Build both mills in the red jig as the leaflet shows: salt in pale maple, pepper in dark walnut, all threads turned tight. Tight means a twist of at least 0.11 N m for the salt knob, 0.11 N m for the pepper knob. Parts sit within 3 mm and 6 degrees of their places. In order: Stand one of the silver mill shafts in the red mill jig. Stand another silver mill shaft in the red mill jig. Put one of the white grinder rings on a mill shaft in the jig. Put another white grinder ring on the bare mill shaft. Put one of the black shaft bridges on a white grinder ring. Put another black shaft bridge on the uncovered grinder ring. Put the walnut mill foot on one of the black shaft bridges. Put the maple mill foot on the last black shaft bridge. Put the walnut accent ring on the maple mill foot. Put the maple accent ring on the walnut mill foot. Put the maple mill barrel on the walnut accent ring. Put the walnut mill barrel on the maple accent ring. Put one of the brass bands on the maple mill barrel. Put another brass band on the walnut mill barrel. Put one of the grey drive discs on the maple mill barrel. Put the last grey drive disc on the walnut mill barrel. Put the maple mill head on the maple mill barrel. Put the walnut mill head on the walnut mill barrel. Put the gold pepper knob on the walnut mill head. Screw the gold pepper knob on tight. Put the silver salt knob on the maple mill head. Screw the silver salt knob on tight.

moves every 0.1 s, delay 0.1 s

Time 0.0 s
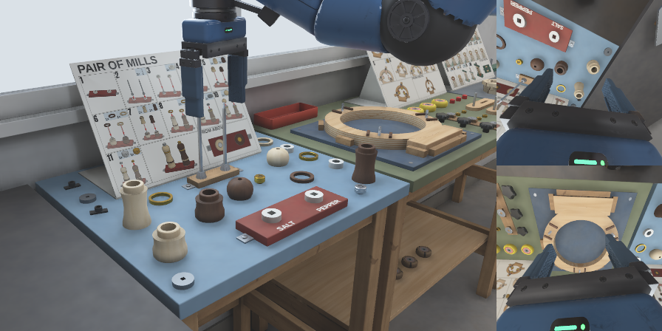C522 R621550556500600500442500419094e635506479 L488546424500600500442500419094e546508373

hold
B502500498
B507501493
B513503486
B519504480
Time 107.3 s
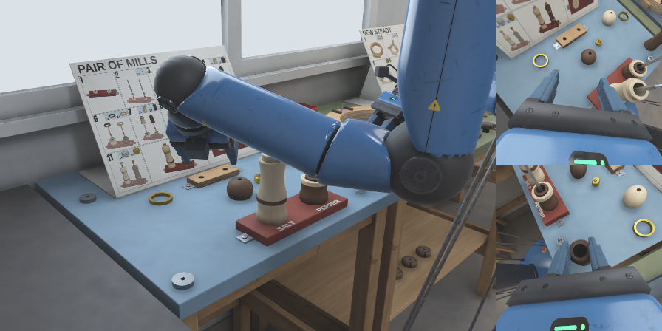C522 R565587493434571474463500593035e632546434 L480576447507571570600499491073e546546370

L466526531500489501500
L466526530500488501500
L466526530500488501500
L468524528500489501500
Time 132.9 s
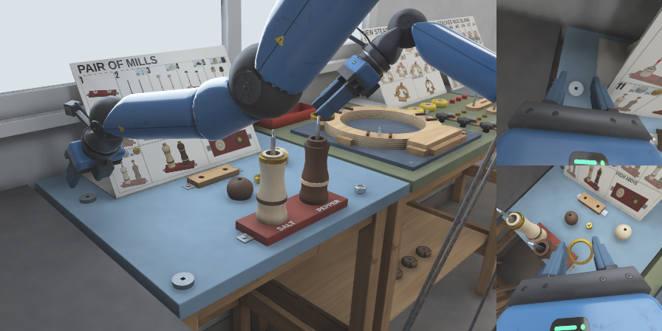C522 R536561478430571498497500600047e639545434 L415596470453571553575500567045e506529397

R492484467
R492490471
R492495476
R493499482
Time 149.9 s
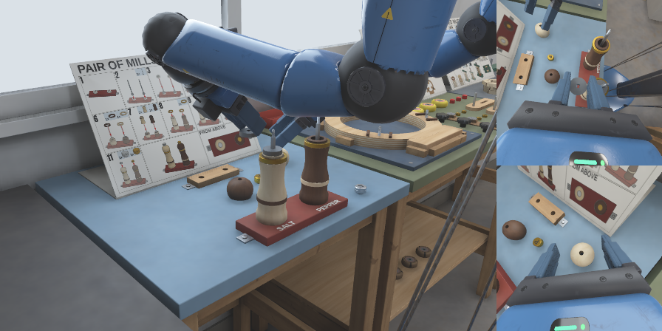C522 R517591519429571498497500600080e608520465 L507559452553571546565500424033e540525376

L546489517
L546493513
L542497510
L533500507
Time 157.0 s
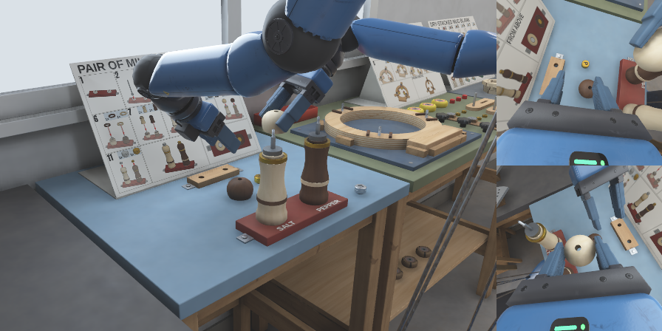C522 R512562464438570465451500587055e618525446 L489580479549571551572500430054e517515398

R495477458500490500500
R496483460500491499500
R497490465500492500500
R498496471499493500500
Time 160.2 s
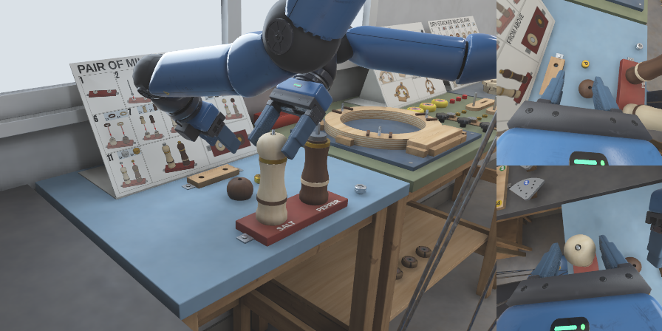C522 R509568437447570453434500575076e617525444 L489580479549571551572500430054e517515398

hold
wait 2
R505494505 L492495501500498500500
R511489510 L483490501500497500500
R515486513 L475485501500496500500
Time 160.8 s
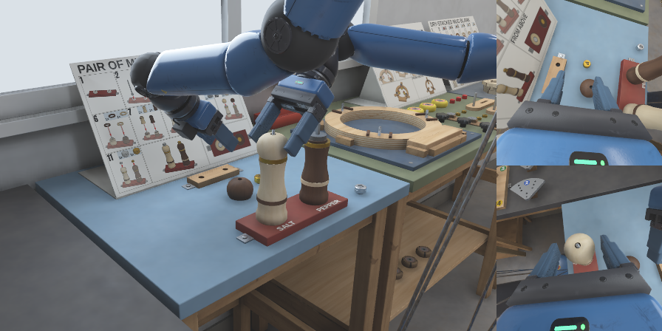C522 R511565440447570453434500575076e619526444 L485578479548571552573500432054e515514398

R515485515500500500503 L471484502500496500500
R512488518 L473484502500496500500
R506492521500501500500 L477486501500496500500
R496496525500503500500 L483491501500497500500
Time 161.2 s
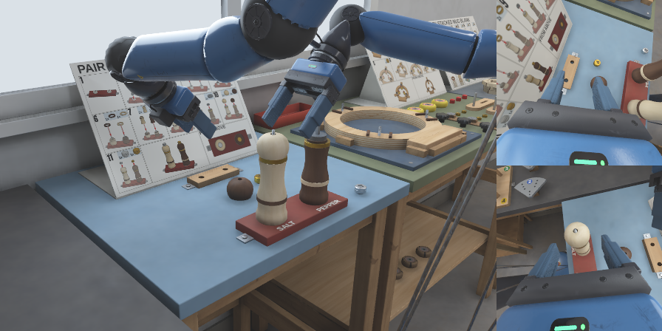C522 R517560447446570453434500575079e621526444 L474571480545571555578500437054e509510400

R489502529500504500500 L489495501
R484508532500505500500 L495498500500499500500
R480513532500506500500
R478522526500508500500
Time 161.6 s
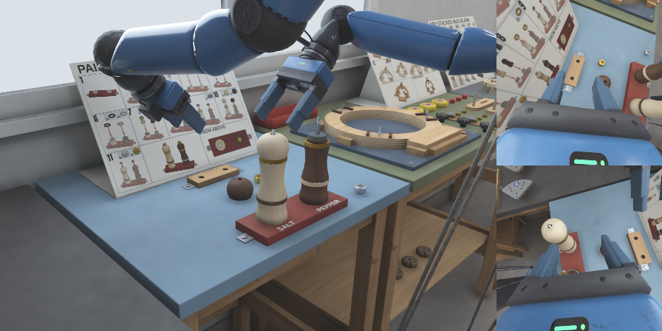C522 R510563461443570457440500580079e614525449 L471570480544571556579500438054e507509400

R478530520501510500500
R478535515501510500500
R478538511501510500500
R480538509501510500500
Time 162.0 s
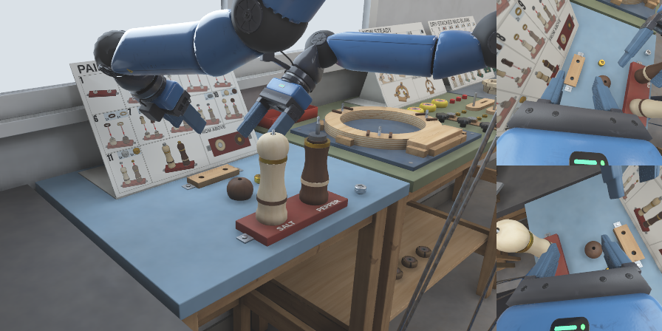C522 R500578468438570466452500588079e607522452 L471570480544571556579500438054e507509400

R483535509500509500500
R487527507500508500500
R491519504501506499500
R496510501
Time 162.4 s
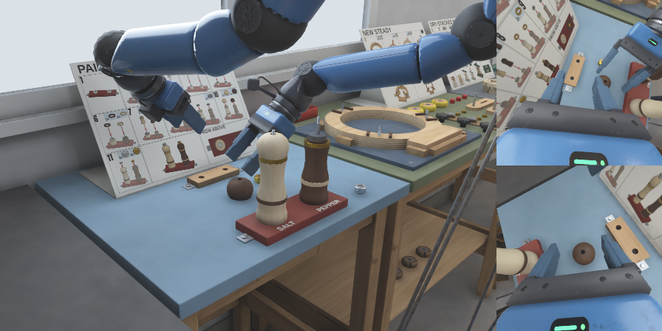C522 R494591472435571473462500593079e600520455 L471570480544571556579500438054e507509400

hold
hold
hold
hold
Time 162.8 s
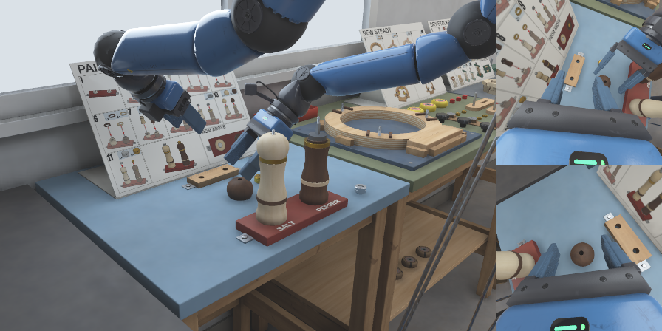C522 R494591472435571474463500593079e599520455 L471570480544571556579500438054e507509400

R500508500
R500516500
R500521500
R500522500
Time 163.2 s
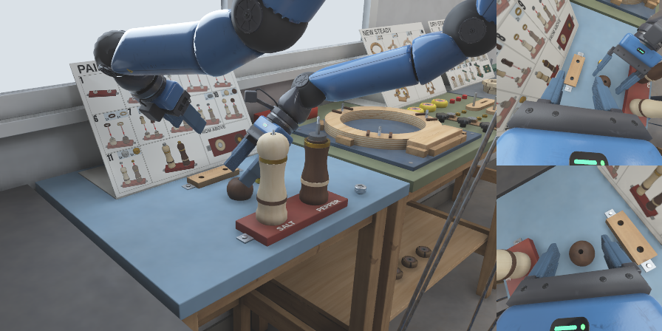C522 R494597472435571474463500593079e596518456 L471570480544571556579500438054e507509400

R500518500
R500511501500500500460
R501505500500500500460
R501502500500500500460
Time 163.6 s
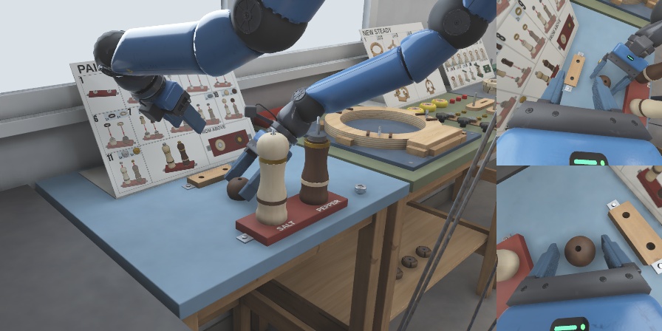C522 R494603472435571474463500593079e591516459 L471570480544571556579500438054e507509400

hold
R500500500
R500500500500500500460
R500500500500500500460
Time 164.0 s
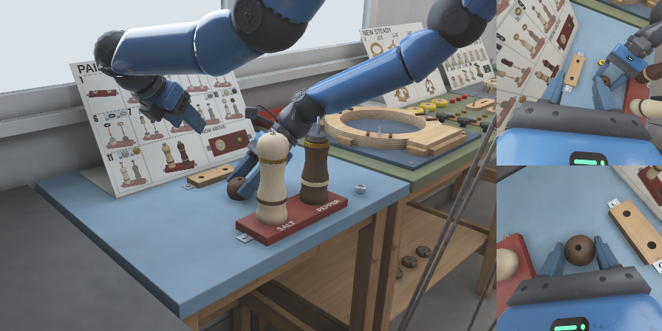C522 R494603472435571474463500593054e591516459 L471570480544571556579500438054e507509400

R500500500500500500490
R500500500500500500490
R500500500500500500490
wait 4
R501491500
R502481500
R506471499
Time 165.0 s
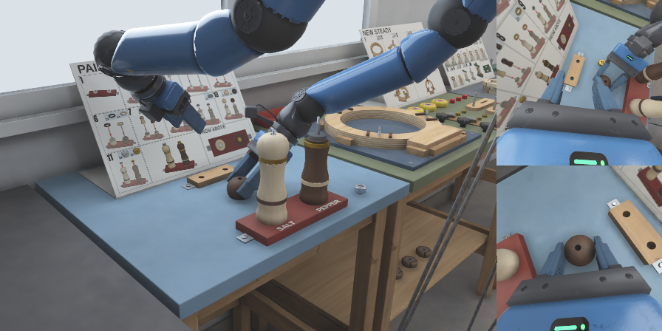C522 R494601472435571474463500593054e595518457 L471570480544571556579500438054e507509401

R511463499 L502500500500500500495
R517458499 L508505502
R521457498 L516511505
R524458496 L524516508
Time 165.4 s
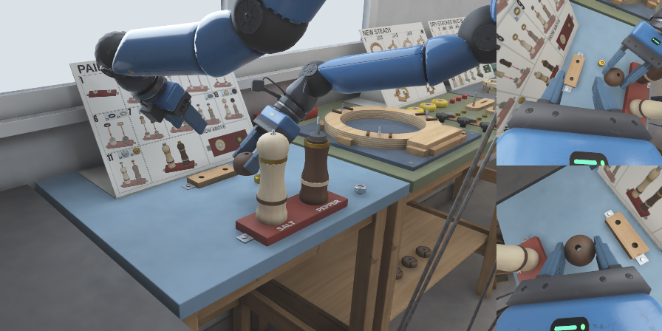C522 R500585472435571474463500593054e609523451 L473572481544571556579500438050e509510401

R525458495 L531521510
R527459494 L535524511
R527461492 L537525511
R527465489 L537524511
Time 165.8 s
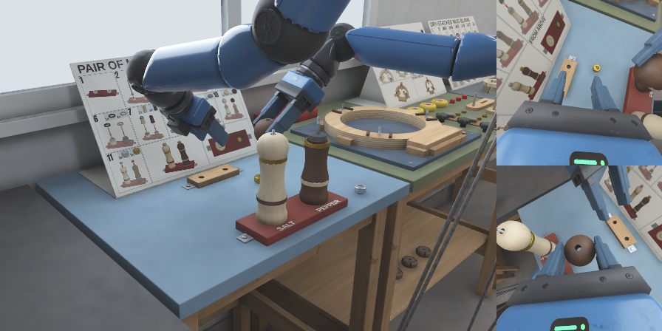C522 R511566469435571474463500593054e621526445 L487581485544571556578500438049e517514401

R526470488 L537524511
R524478487 L534523510
R522485487 L531521509
R520492487 L524516507
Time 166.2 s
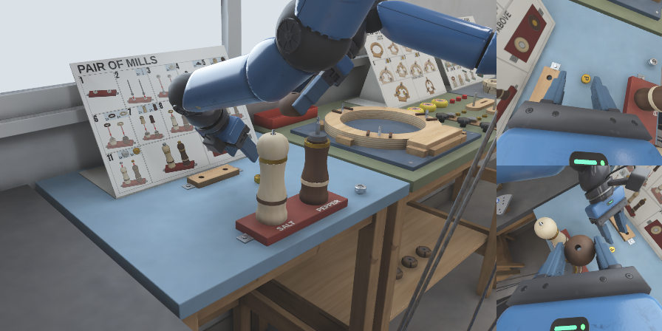C522 R523555464435571474463500593054e631526440 L502592490544571556579500438049e523515402

R518497487 L516511505
R515501488 L508505502
R512502491
R506501495 L500500500
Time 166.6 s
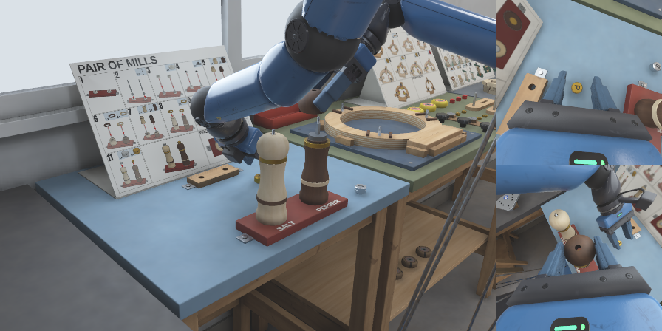C522 R530554459435571474463500593054e638526436 L509596492544571556579500438049e524516403

hold
R500500500
hold
hold
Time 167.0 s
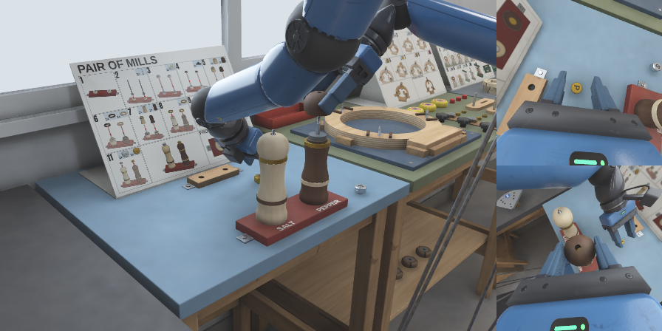C522 R531554458435571474463500593054e638526435 L508596492544571556579500438049e524516403

R501505500
R501511500
R501513500
R501513500
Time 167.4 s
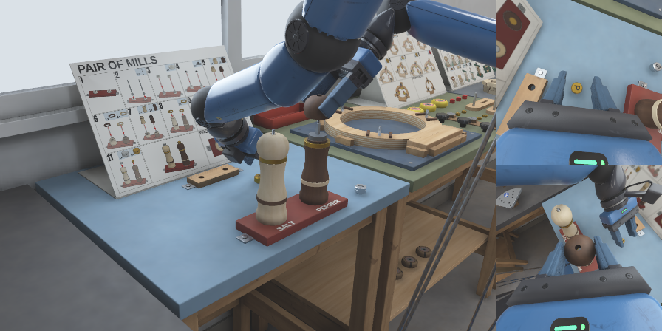C522 R531557458435571473463500593054e639526435 L508596492544571556579500438049e524515403

R501514500
R500514500
R500513500
R500511500
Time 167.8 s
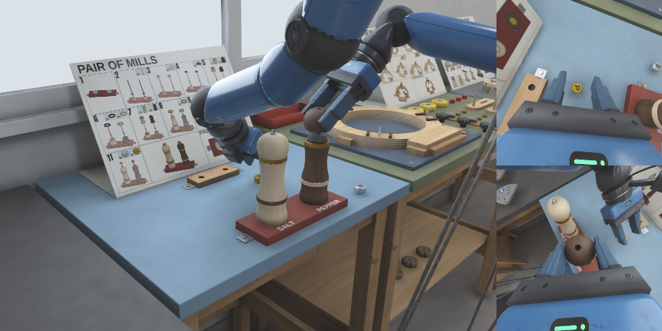C522 R531563458435571473463500593054e639525435 L508596492544571556579500438049e524515403

R500510500
R500509500
hold
R500501500
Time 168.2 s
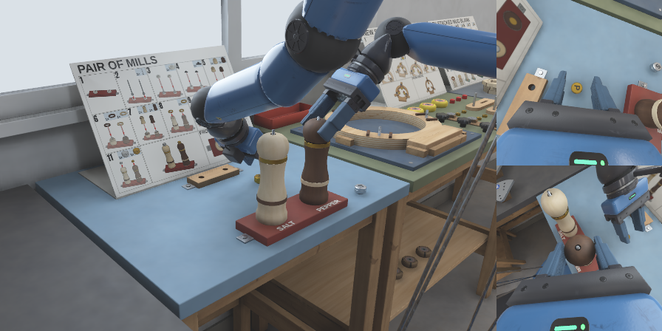C522 R531567458435571474463500593054e639525435 L508596492544571556579500438049e524515403

hold
hold
R500501500500500500523
hold
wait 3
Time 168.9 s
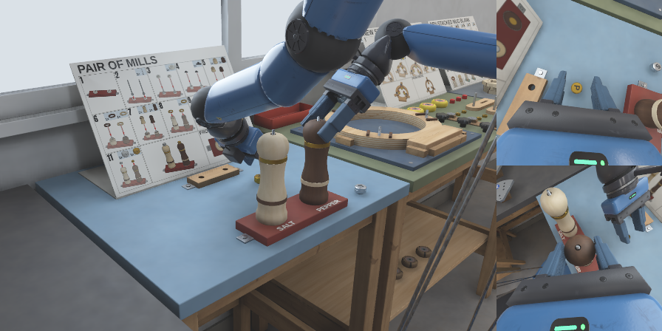C522 R531568458435571473463500593065e639525435 L508596492544571556579500438049e524515403

hold
R500499500
hold
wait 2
R507495502 L500506500
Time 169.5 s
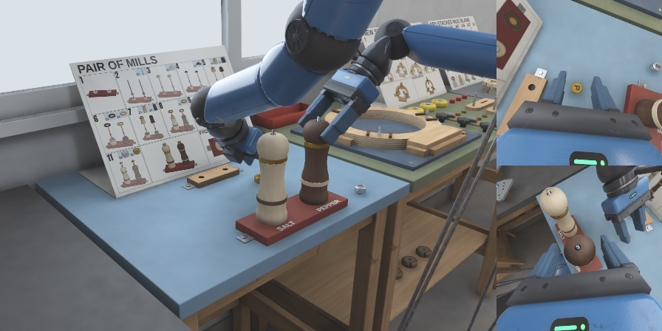C522 R531568458435571474463500593077e639525435 L508596492544571556579500438049e524516403

R513490505 L500512500
R518486507 L500515500
R520486509 L500515500
R518490510500498500500 L500511500
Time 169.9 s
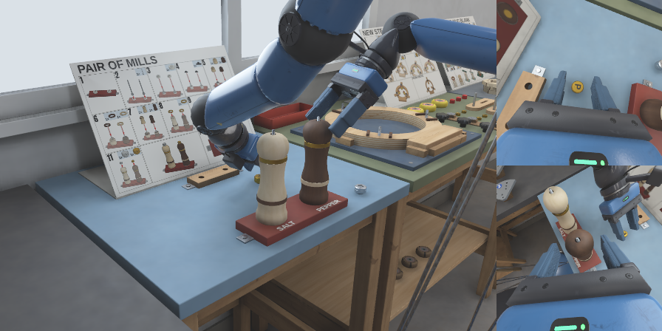C522 R537563461434571474463500593077e643525431 L509601492544571556579500438049e520511408

R515496511500494500500 L500506500500500500466
R511507514500489500500 L500503500
R507516517500485500500 L499502500
R507519520500484500500
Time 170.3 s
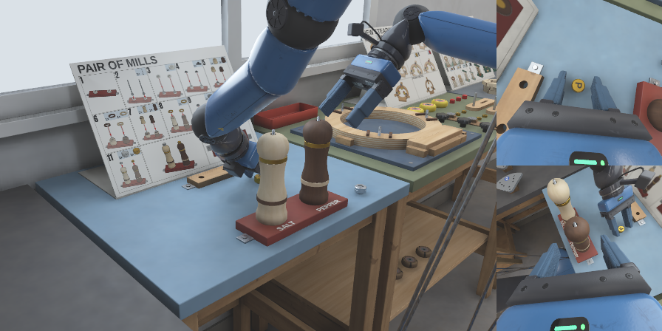C522 R544564466438570466452500588077e637526433 L509604492544570556579500438049e518509411

R509519521500483499500
R511520521501483499500
R511520521501483500500
R510519519500484500500
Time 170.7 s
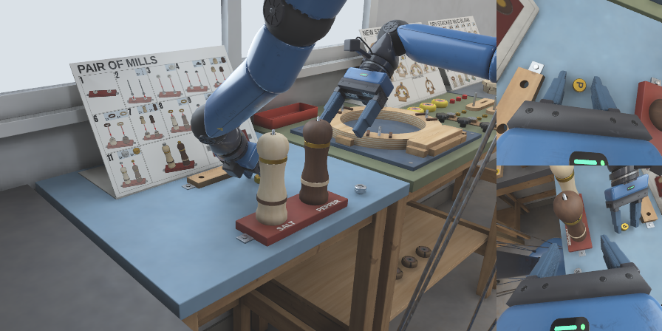C522 R548573475449571451431500572077e627526443 L508604492544571556579500438036e517508412

R509517517500486499500
R507513514501489499500
R505509510501492500500
R503504505500496500500
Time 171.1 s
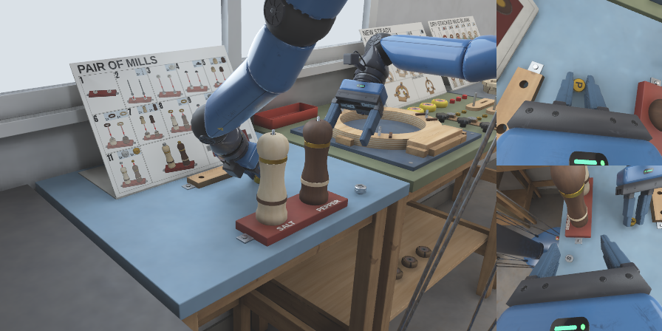C522 R551579482459571442418500557077e621525453 L508604492544571556579500438024e517508412

R501501501
hold
hold
L500495500
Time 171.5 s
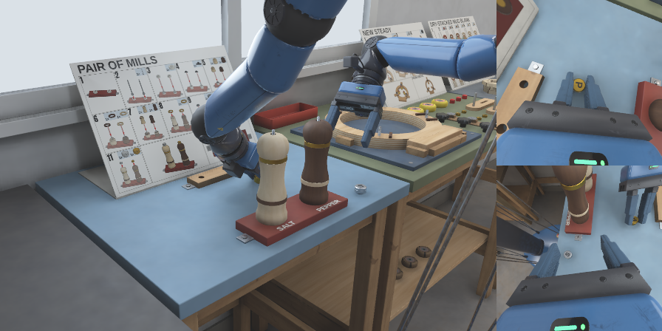C522 R552580483460571441417500556077e620525453 L508604492544571556579500438024e517508412

L501490500500499500500
L501482498500497500500
L502474497500495500500
L504469495500492500500
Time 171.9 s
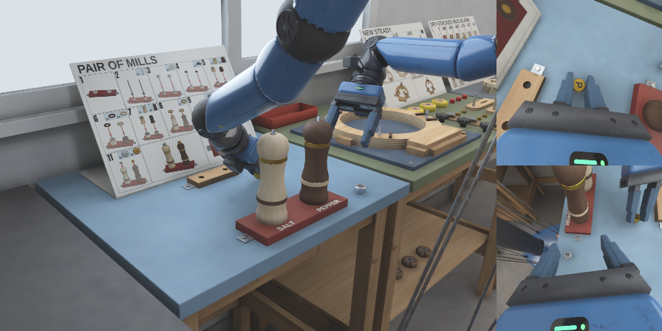C522 R552580483460571441417500556077e620525453 L508598492542571557581500441024e526517401

L506466493500490500500
L509463490500488500500
L513459488500486500500
L516457485500485500500
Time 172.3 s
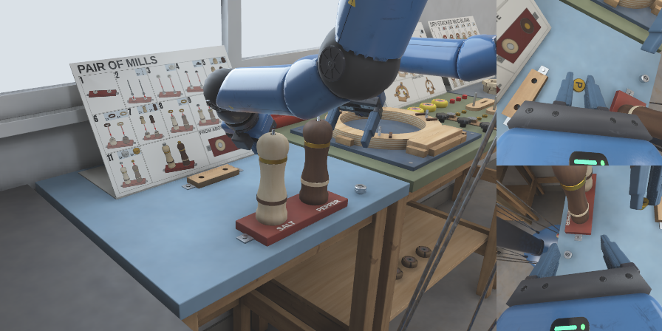C522 R552580483460571441417500556077e620525453 L511583488532572562589500455024e538524384

L519457482500485500500
L521460478501485500500
L523463475501485500500
L524469474501485499500
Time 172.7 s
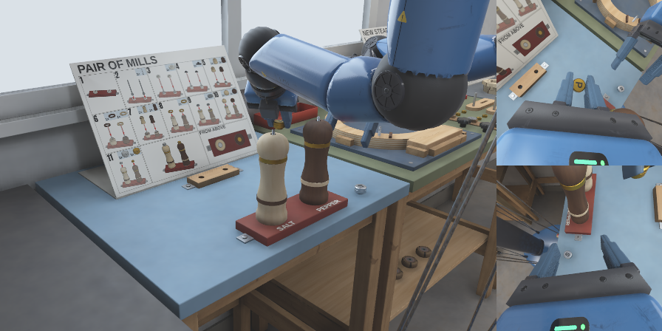C522 R552580483460571441417500556077e620525453 L520565479516572568597501477024e550526366

L525476472501486499500
L523485473501488500500
L519492477501491500500
L514496482500493500500
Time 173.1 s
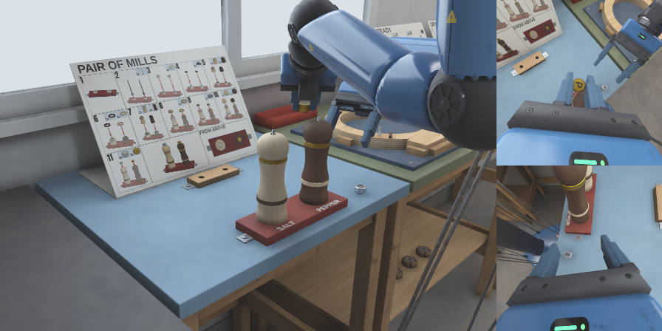C522 R552580483460571441417500556077e620525453 L530556467502571571600501496024e556524349

L510499487500495500500
L505501492500497500500
hold
hold
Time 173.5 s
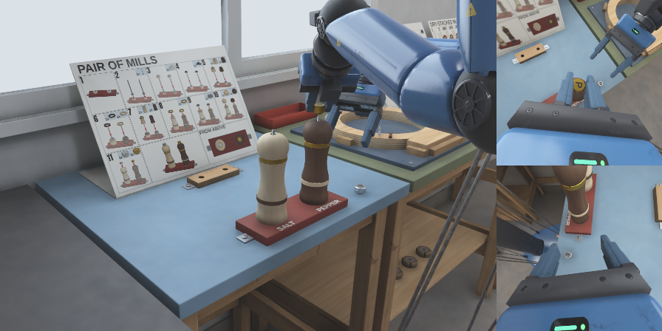C522 R552580483460571441417500556077e620525453 L533555461497571571600501503024e556523344

hold
L501502500
L501504500
L501505500
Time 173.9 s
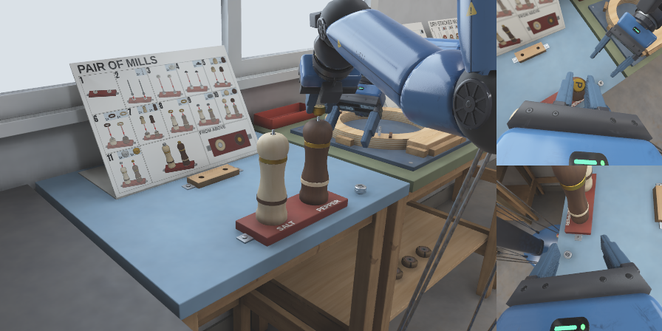C522 R552580483460571441417500556077e620525453 L533556462497571571600501503024e556523344

L500504500
L500503500
L500501500
hold
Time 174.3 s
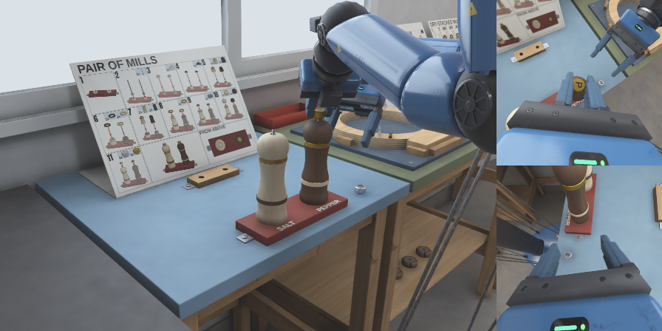C522 R552580483460571441417500556077e620525453 L533557462497571571600501503024e556523344

hold
L500500500500500499517
hold
L500500500500500500500
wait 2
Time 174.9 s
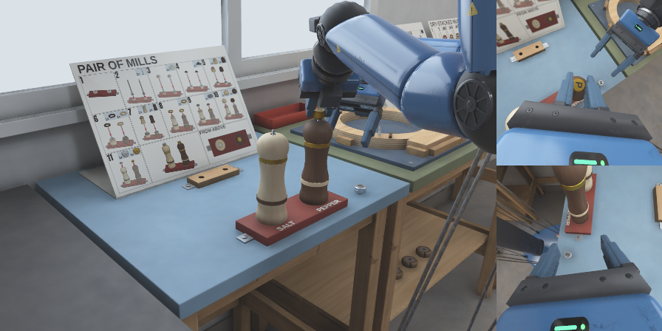C522 R552580483460571441417500556077e620525453 L533557462498571571600500503032e556523344

hold
L500500500497500500500
L500499501491501500500
L500499502484502499500
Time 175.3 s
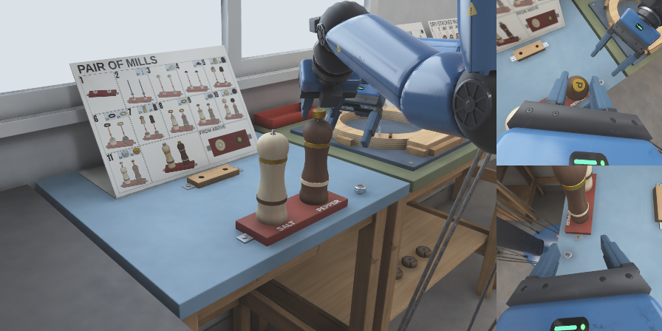C522 R552580483460571441417500556077e620525453 L533558462498573568600500503041e555523346

L500500502478502499500
L500502502473502500500
L500503502470502500500
L500503498472502500500
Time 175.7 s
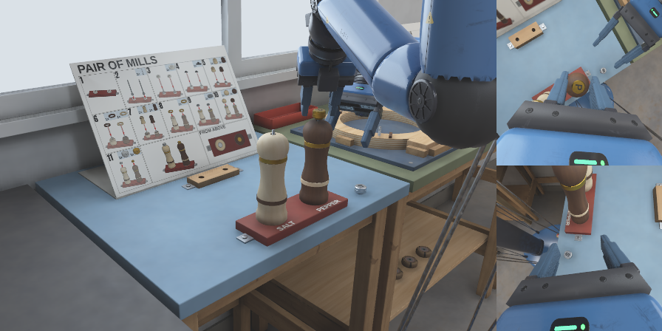C522 R552580483460571441417500556077e620525453 L533558463500592539600500500041e549526368

L500503490476502500500
L500503488481502500500
L500502493485501500500
L500501498489501500473
